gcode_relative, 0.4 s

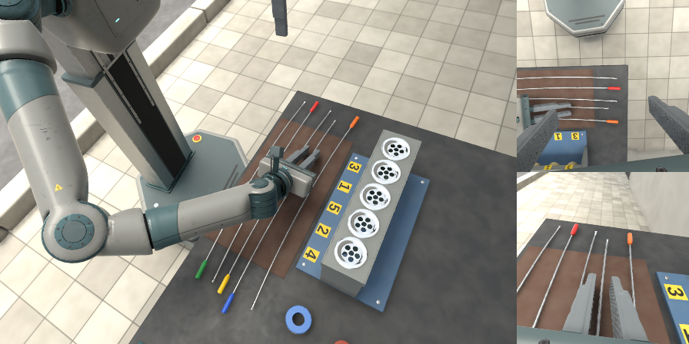R 611 -82 26, 15 87 -47, 99 -17 0, 20. L 520 59 334, 0 0 -100, 0 100 0, 128. Camera 759 -569 755, -30 45 -84, 91 38 -12

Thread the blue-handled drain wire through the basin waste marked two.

T1 G91 G1 X-0.1 Y-0.5 Z-7.4
